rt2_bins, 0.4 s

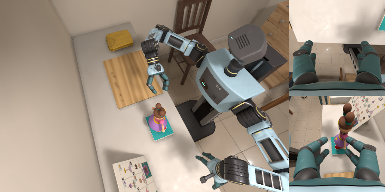R 430 -69 306, 8 77 -63, 100 -10 0, 42, tips 19 -29 131, 19 29 131, -19 29 131, -19 -29 131. L 377 361 211, 0 0 -100, 0 -100 0, 112, tips 19 66 131, 19 -66 131, -19 -66 131, -19 66 131. Base. Camera 635 244 945, -16 -43 -89, -92 39 -2

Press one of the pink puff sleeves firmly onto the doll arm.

0 110 135 135 127 127 72 127 128 123 128 128 132 128 128 132 128 128 124 128 128 128 128 128 128 128 0 128 128 128 128 128 128 128 128 128 128 128 128 128 128 128
